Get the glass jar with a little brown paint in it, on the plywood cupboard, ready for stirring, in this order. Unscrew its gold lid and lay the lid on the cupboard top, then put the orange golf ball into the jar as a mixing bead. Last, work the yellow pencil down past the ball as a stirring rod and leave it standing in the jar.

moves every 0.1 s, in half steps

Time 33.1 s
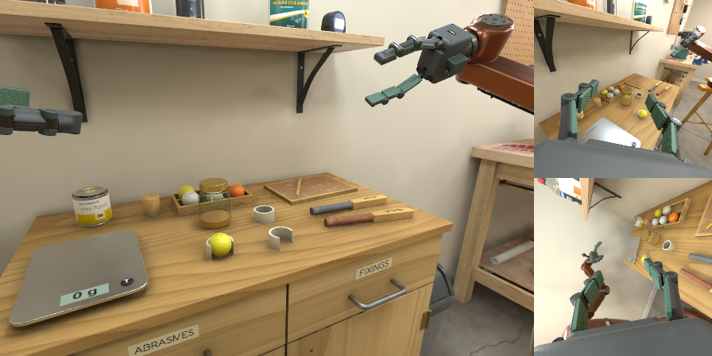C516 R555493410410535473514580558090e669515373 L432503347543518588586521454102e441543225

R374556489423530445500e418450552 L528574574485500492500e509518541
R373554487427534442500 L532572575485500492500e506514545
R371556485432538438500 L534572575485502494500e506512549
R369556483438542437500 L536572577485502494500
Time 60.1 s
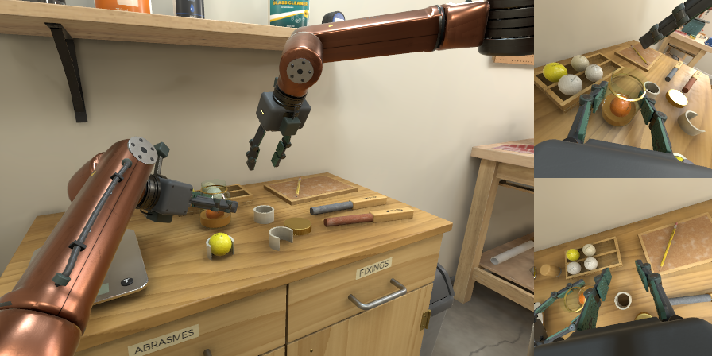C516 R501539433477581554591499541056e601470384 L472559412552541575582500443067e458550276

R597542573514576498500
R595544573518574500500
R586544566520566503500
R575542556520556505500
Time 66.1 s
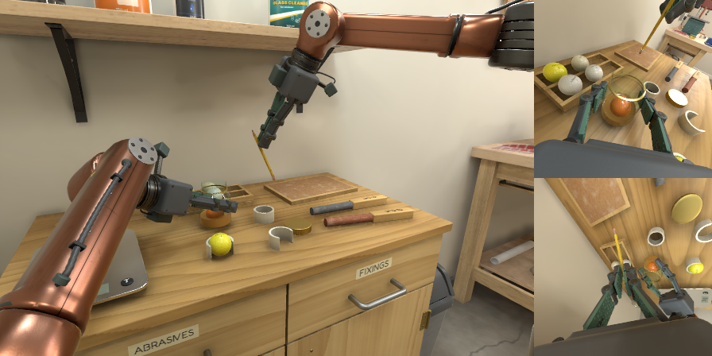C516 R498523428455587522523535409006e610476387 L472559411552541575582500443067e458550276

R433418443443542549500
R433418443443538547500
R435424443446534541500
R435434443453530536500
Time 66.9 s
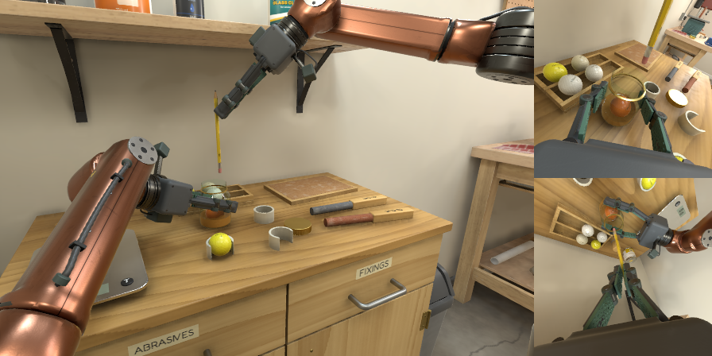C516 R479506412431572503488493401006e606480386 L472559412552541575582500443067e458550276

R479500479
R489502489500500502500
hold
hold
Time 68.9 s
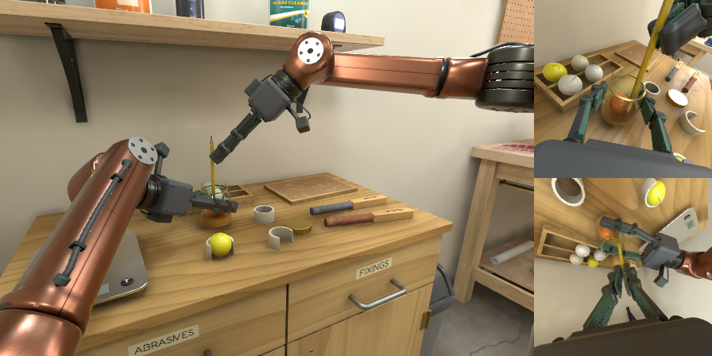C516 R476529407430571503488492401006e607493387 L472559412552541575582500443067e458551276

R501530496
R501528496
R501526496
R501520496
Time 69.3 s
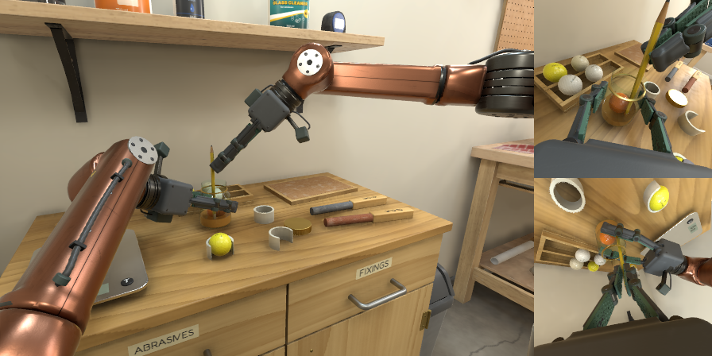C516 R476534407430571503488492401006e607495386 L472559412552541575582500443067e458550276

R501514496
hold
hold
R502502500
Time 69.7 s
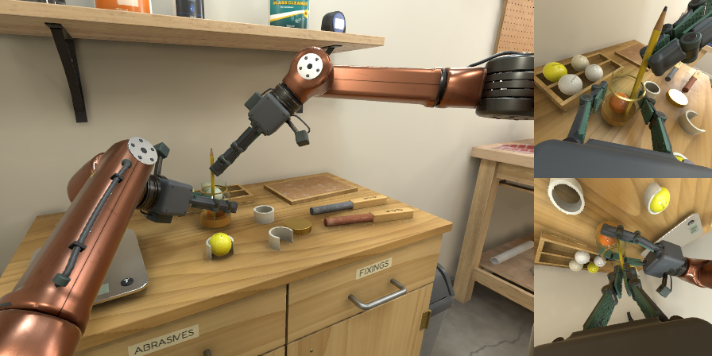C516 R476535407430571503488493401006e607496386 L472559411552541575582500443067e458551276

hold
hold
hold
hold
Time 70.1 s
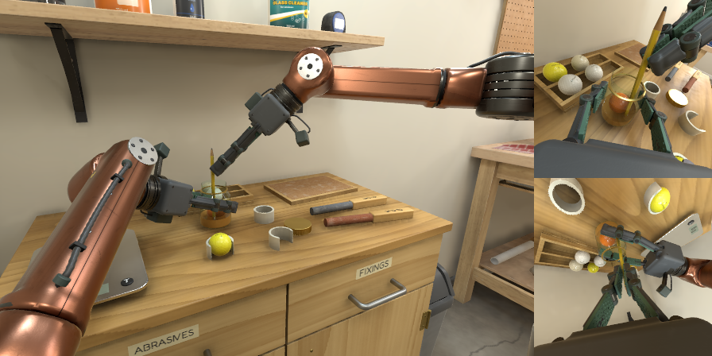C516 R476535407430571503488492401006e608496386 L472559412552541575582500443067e458551276

hold
hold
R500502498500500498538 L500498498500500500534
hold
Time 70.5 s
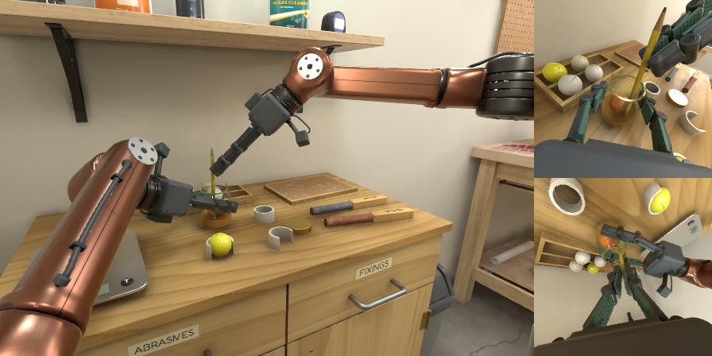C516 R477536407430571503488492401010e608496386 L472558412552540575582500443070e458551276

L500498498
R500498500
hold
hold
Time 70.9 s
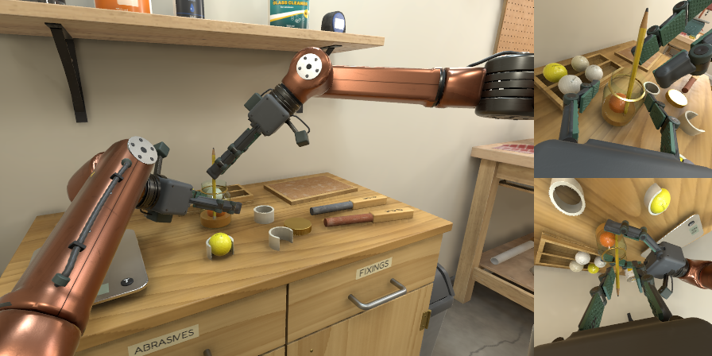C516 R476536407430572503488493401043e607496386 L472558411552540575582500443102e458551276

hold
hold
R502498498 L498498498
R508492499 L495496493
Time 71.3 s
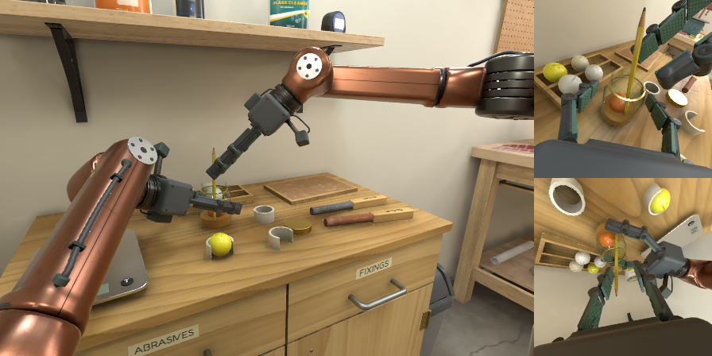C516 R476536407430572503488493401044e607496386 L472558411552541575582500443102e458551276

R516484498 L490490485
R528470500 L482484471
R538456501 L471476458
R543442508 L463470445
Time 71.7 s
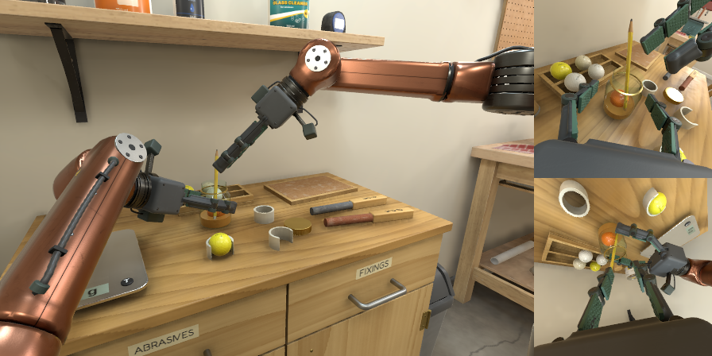C516 R481531407430572504487493401044e611494387 L469556407552541575582500443102e456551273

R543434514 L458466438
R535428525 L456464436
R526432530 L458466440
R516444528 L466474451
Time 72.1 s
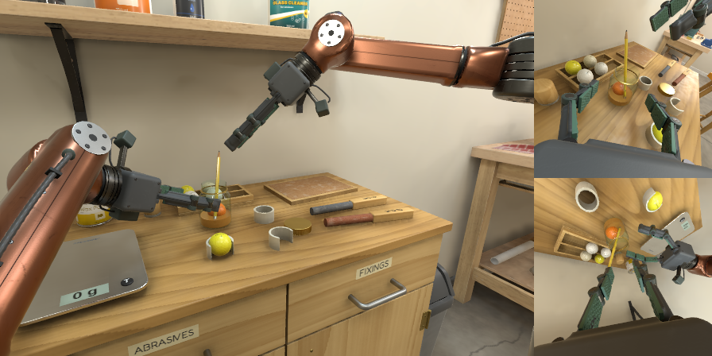C516 R486520410430572503488493401044e615489388 L462550397552541575582500443102e451550265

R509460521 L478480467
R504476513 L488490480
hold
hold
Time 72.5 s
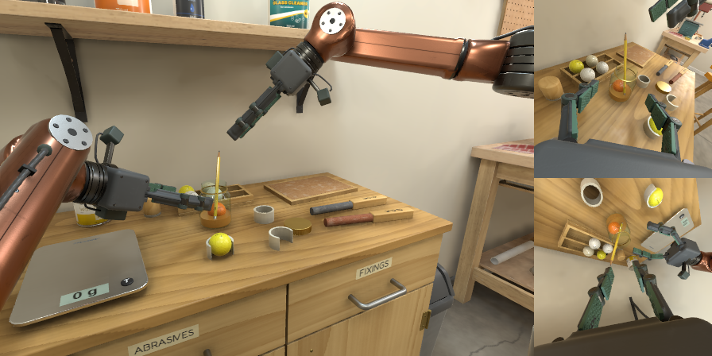C516 R487517413430572503488493401044e615487388 L460549394552541575582500443102e450549262

hold
R500500500
hold
hold
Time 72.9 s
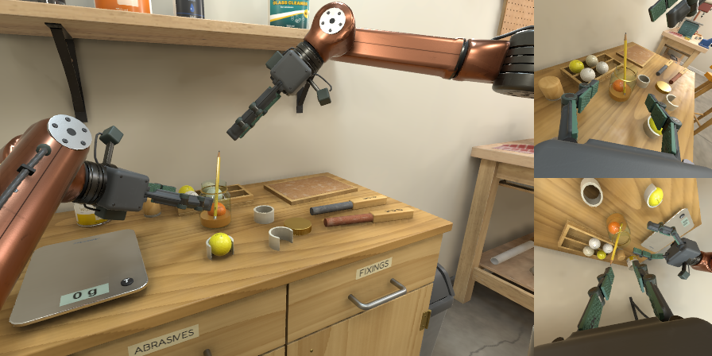C516 R487516413430572503488493401044e615487388 L460549394552541575582500443102e449549262

hold
hold
hold
hold
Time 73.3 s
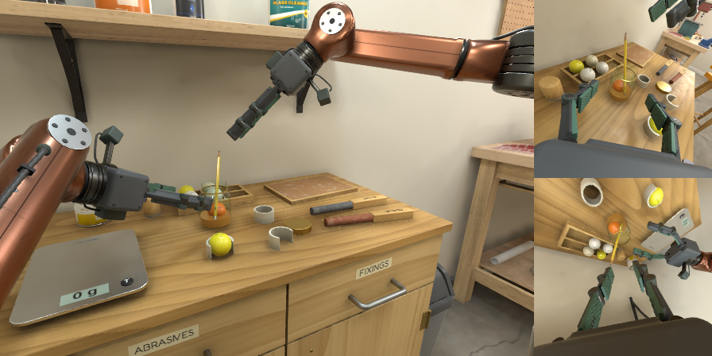C516 R487517413430572503488493401044e615487388 L460549394552541575582500443102e449549262

hold
hold
hold
hold
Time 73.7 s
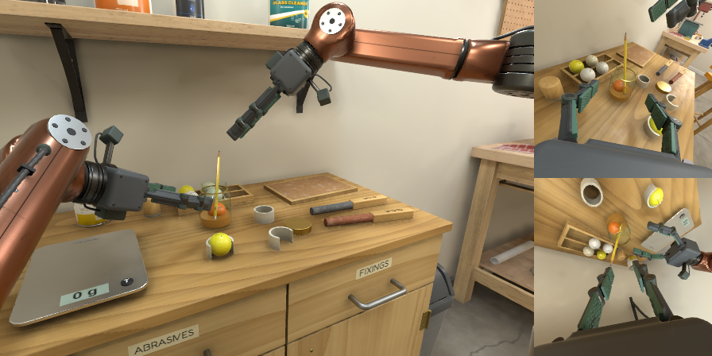C516 R487517413430572503488493401044e615487388 L460549394552541575582500443102e449549262

hold
hold
hold
hold
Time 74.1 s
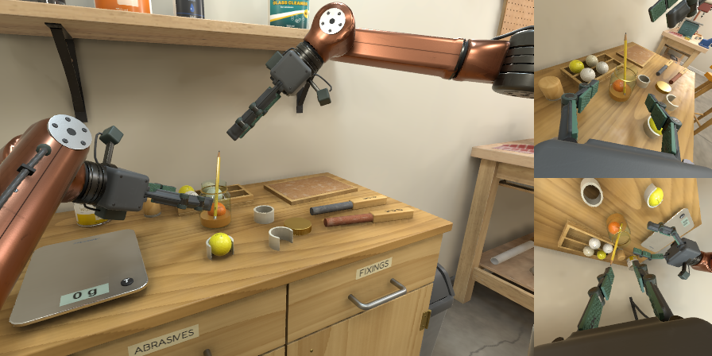C516 R487517413430572503488493401044e615487388 L460549394552541575582500443102e449549262

done
